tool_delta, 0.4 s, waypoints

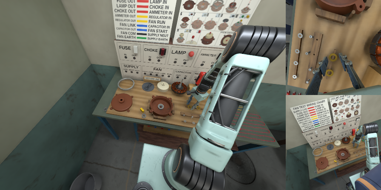R 396 669 428, 0 100 -1, -34 1 94, 46. Base. Camera 722, 0 78 63, 100 0 0

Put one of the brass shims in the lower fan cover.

R500500507500500499500 B500500500
